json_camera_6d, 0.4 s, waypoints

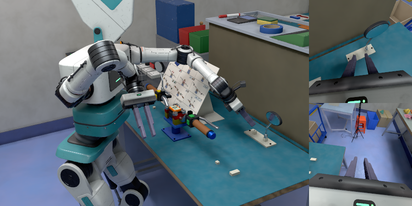R -23 116 1375, 28 91 -31, -92 17 -35, 26. L 456 87 1751, 64 65 41, 14 43 -89, 34. Base. Camera 930, -5 -91 -41
{"right": {"position": [-0.023, 0.116, 1.375], "rotation": [0.264, -0.379, -0.887, -0.923, 0.168, -0.346], "gripper": 0.026}, "left": {"position": [0.456, 0.087, 1.751], "rotation": [0.753, -0.631, -0.187, 0.139, 0.431, -0.892], "gripper": 0.034}, "base": [0.000, 0.000, 0.000]}

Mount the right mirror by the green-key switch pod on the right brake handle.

{"right": {"position": [-0.023, 0.116, 1.375], "rotation": [0.263, -0.377, -0.888, -0.923, 0.168, -0.345], "gripper": 0.026}, "left": {"position": [0.504, 0.126, 1.740], "rotation": [0.686, -0.679, -0.262, 0.095, 0.441, -0.892], "gripper": 0.034}, "base": [0.000, 0.000, 0.000]}
